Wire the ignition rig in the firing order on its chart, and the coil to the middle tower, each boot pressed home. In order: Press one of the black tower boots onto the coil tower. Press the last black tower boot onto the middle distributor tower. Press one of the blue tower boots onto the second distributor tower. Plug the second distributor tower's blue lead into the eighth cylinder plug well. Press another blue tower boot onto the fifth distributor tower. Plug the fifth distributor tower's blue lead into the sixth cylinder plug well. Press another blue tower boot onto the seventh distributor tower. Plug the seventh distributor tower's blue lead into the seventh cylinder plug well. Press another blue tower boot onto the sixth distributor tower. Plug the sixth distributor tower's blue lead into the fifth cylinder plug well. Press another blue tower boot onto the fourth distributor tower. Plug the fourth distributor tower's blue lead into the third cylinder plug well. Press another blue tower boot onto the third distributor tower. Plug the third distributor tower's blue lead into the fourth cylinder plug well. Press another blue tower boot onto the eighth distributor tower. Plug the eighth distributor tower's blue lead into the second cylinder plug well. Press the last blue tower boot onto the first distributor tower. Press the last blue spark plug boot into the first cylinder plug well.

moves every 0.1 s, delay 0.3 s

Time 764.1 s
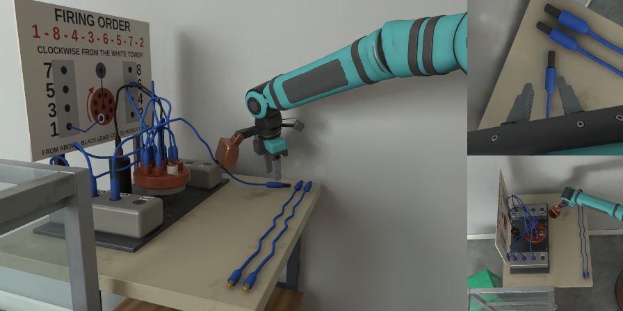C513 R529576516514594531540523411037

R500503500
hold
R501499499500500500462
hold
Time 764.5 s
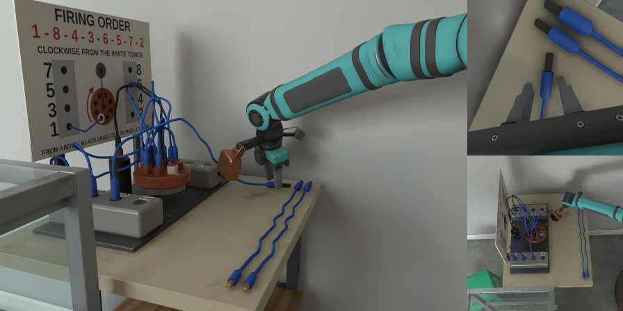C513 R529581516514593535543526414037

hold
hold
hold
hold
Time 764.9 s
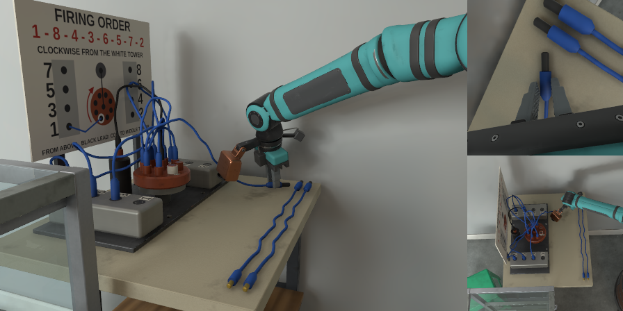C513 R529582516514593535543526414015

R501489499499500503500
R502479498499501505500
R502463497498502510500
R500452495498502514500
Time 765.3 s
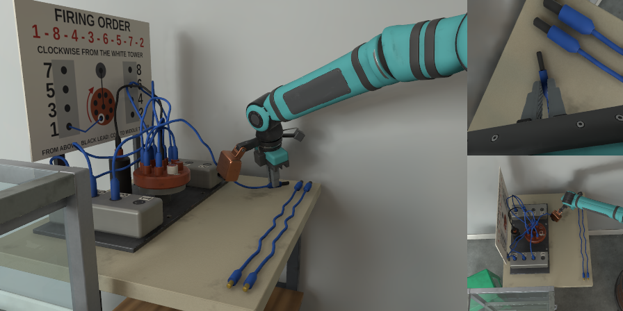C513 R529582516514593535543526414010

R496441495497503518500
R492436495496503521500
R486434496496503522500
R480436496496503523500
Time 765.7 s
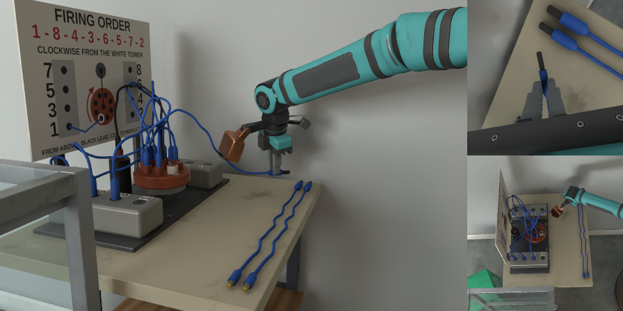C513 R529570515503595532538529412010

R471440497495502523500
R462444498495501524500
R452450499495501524500
R444456499494501524500
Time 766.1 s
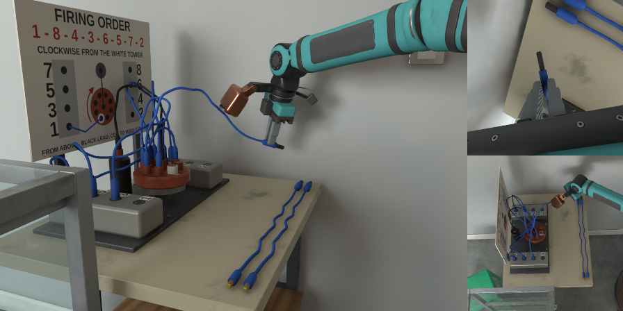C513 R524548514480594528526533409010

R438462500493500523500
R435466501493500523500
R437468503492500522500
R442471505491501522500
